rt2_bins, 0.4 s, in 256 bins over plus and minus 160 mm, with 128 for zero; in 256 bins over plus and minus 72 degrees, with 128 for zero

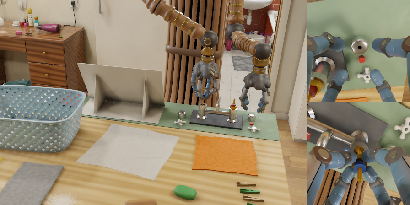R 518 191 133, -1 0 -100, -23 -97 1, 23, tips 0 -19 178, 20 0 179, 0 24 179, -22 1 178. L 448 431 86, 0 -1 -100, -70 72 0, 68, tips 0 44 179, 44 0 179, 0 -44 179, -44 0 179. Base. Camera 2168 462 899, -85 -27 -44, -32 95 2

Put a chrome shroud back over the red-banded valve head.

0 128 128 128 128 128 129 244 128 128 128 128 128 128 128 128 128 128 128 128 127 129 111 128 129 138 166 128 128 128 128 128 128 128 128 128 128 128 128 128 128 128
